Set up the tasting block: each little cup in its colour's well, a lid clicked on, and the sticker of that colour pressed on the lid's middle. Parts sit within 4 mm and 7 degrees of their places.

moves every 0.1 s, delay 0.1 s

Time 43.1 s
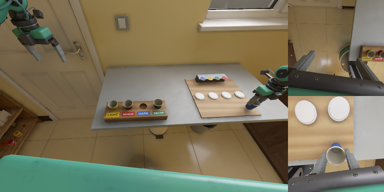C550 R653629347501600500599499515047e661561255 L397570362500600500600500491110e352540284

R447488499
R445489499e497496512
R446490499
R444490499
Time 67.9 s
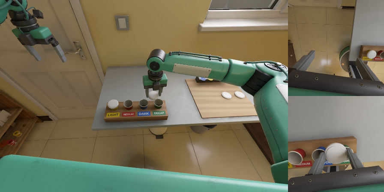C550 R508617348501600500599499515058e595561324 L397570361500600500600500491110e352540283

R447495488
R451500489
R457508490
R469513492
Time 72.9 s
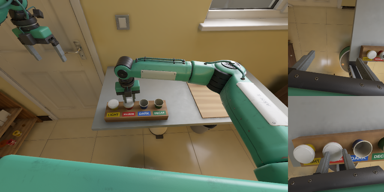C550 R483621342501600499599500515033e574565328 L398570361500600500600500491110e353540283

R552491508501500500503
R555499509
R555501510500500500503
R553503509
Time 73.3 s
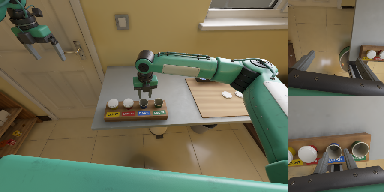C550 R508618347500600500599500515044e598562323 L397569361500600500600500491110e352540283

R554504508500500500503e542499482
R555505508
R554504509500500499503
R554505509
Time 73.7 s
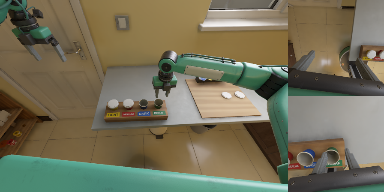C550 R528621351500600500599500515050e612563317 L397570361500600500600500491110e352540283

R554505509
R555505509e532498476
R555504509500500500505
R555504508
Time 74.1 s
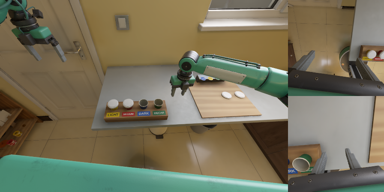C550 R554623357500600500599500515055e631563304 L397570361500600500600500491110e352540283

R555505508500500500503
R554505509
R554505509500500499503e519499478
R554505508e515498482
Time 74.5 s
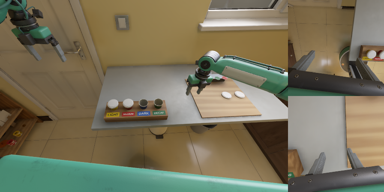C550 R575625361500600499599500515061e639564295 L397570361500600500600500491110e352540283

R553505508e514499482
R553505508e513501482
R554504509501500500506e511500484
R553505508e508500488
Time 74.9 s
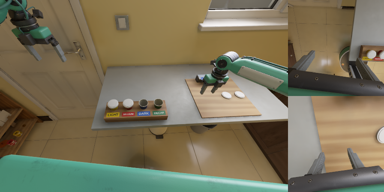C550 R599628365500600499599500515067e646563286 L397570361500600500600500491110e352540283

R554506509500500500504
R554508509
R552509508
R548511507
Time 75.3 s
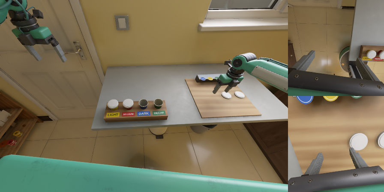C550 R622631370500600499599500515071e649564282 L397570361500600500600500491110e352540283

R541513506
R527512504
R513510502
R504505500
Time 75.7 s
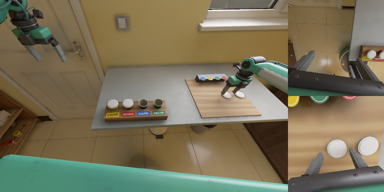C550 R638638373500600499599500515071e649567281 L397570361500600500600500491110e352540283

R500501499
hold
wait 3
R498499499
hold
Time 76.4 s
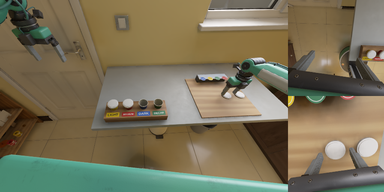C550 R638638373500600500599500515071e649567281 L397570361500600500600500491110e352540283

hold
hold
R500504500
R500509500e497500504
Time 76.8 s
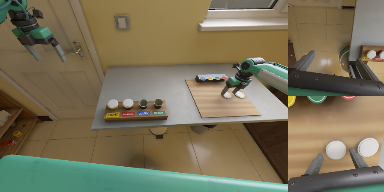C550 R638638373500600500599500515071e649567281 L397570361500600500600500491110e352540283

R500510499e497501505
R500508499
R500505499
R500502499
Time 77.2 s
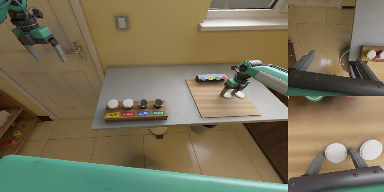C550 R638643373500600499599500515071e649568282 L397570361500600500600500491110e352540283

hold
hold
R500499499500500499485
hold
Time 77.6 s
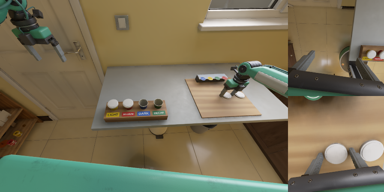C550 R638643373501600500599500515071e648568282 L397570361500600500600500491110e352540283

hold
hold
hold
hold
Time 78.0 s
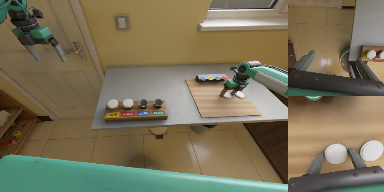C550 R638643373501600499599499515058e648568282 L397570361500600500600500491110e352540283

R499498499
R497493498
R493489497
R479487495
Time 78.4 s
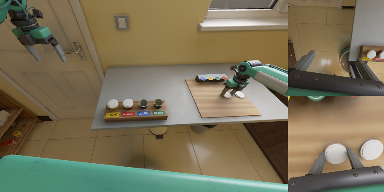C550 R637641373501600500599499515058e649568282 L397570361500600500600500491110e352540283

R463486493
R454486491
R449488489500500501500e497495506
R448490488
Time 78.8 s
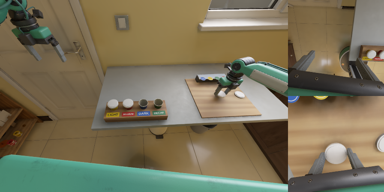C550 R620636369501600500599499515058e649566282 L397570361500600500600500491110e352540283

R448490489
R447490489
R447490488
R447490488e488498517
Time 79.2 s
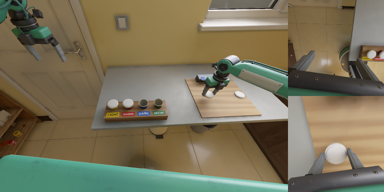C550 R594631364501600500599499515058e646565287 L397570361500600500600500491110e352540283

R448491489e486497519
R447491489e483498522
R448491488
R449491489
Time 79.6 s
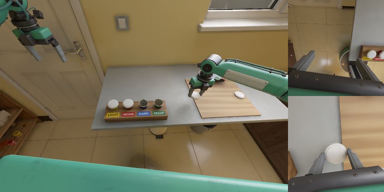C550 R574628359501600500599499515058e641564293 L397570361500600500600500491110e352540283

R448491489
R448491488
R447491488e470497527
R448491489e469496526
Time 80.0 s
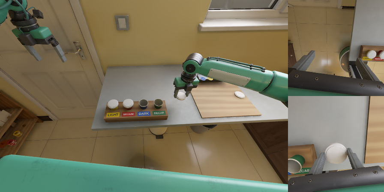C550 R548624354501600500599499515058e628564306 L397570361500600500600500491110e352540283

R448491488e467497525
R449491488
R448492488
R448493488
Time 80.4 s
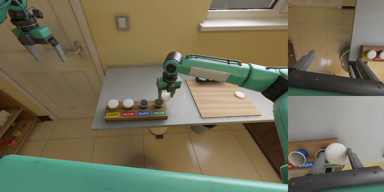C550 R528621349501600500599499515058e617563314 L397570361500600500600500491110e352540283

R448495488
R452498489
R458501490e464502513
R472505493e475503508
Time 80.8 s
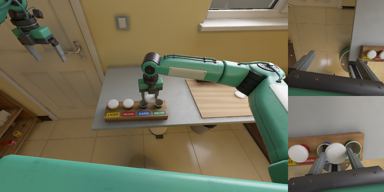C550 R506619344501600500599499515058e599563323 L397570361500600500600500491110e352540283

R486508496e486504504
R496506498
hold
hold
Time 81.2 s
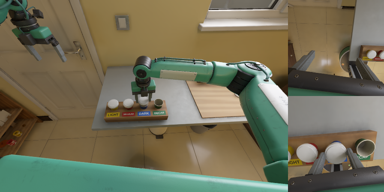C550 R500622343501600500599499515058e591564325 L398570361500600500600500491110e352540283

hold
hold
hold
R502499499
R503499499
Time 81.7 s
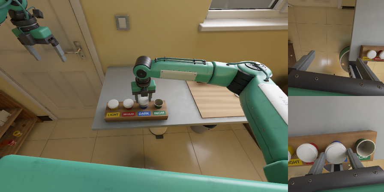C550 R500622343501600500599499515058e592564325 L397570361500600500600500491110e352540283

hold
hold
hold
R501503498
R501507498
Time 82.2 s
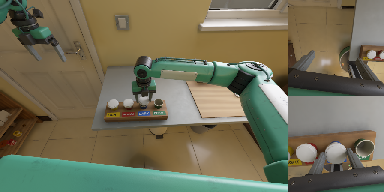C550 R501622343501600500599499515058e592565325 L397570361500600500600500491110e352540283

R501508499
R501507499
R501505499
R501502499500500500505
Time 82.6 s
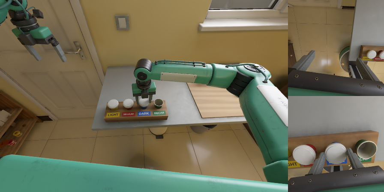C550 R501625343501600500599499515058e592566325 L397570361500600500600500491110e352540283

hold
R501499499
R500492499
R500486499
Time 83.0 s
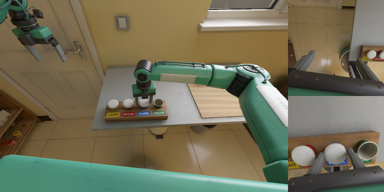C550 R501626343501600499599499515063e592566325 L397570361500600500600500491110e352540283

R501489498
R501495498
hold
R501499499500500500470
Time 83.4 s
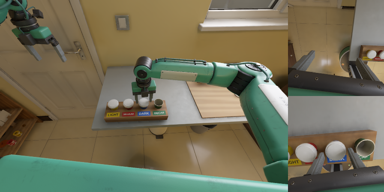C550 R501622343501600500599499515063e592565325 L397570361500600500600500491110e352540283

hold
hold
hold
R501500499
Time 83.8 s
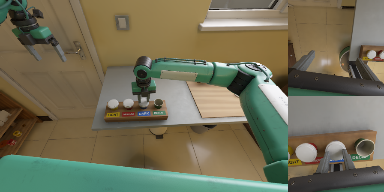C550 R501622343501600500599499515033e592565325 L397570361500600500600500491110e352540283

R501503499
R501506499
R501507499
R501507499
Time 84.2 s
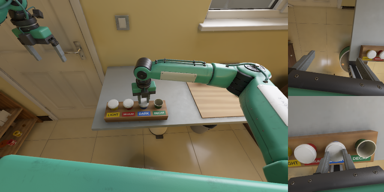C550 R501624343501600500599499515033e592566325 L397570361500600500600500491110e352540283

R501510499
R501512499
hold
hold
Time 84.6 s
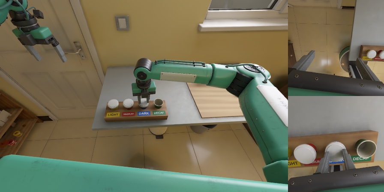C550 R500624344501600500599499515033e592567326 L397570362500600500600500491110e352540284

R501505499
R503498499
R515489501
R529481504500500500504e525487493
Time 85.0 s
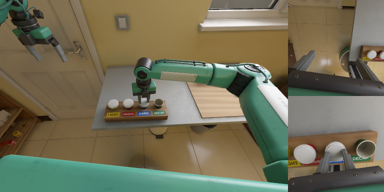C550 R503622343501600499599499515033e594565324 L397570361500600500600500491110e353540283

R542484505e536487488
R550493507501500501503
R554500509
R555503510500500500503
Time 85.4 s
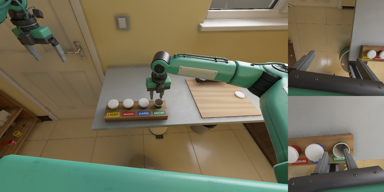C550 R523619347500600500599500515041e612562317 L397570361500600500600500491110e352540284

R554504509
R554505508500500499503e535499476
R554505509e532498476
R555505509e530500475
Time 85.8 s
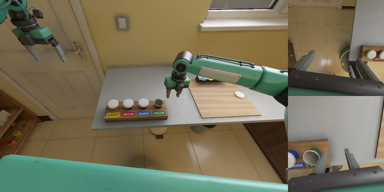C550 R544621351500600500599500515047e624563309 L397570361500600500600500491110e352540283

R555506509e527503475
R555506509500500500505e525501475
R554507508e522501476
R553506508500500500503e519501478
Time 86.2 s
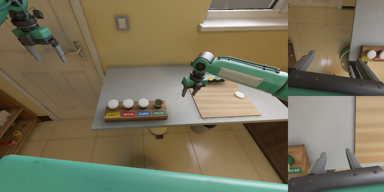C550 R567624356500600500599500515052e637563297 L397571361500600500600500491110e352540283

R554506509e517500479
R554506509501500499503
R554506508
R553506508
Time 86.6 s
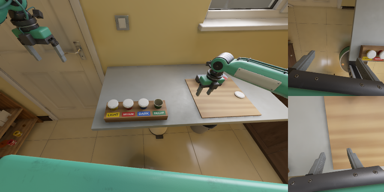C550 R593627361500600500599500516058e647563285 L397570361500600500600500491110e352540283

R554505509
R554506509500500500505e506498491
R553506509
R554505509500500499503
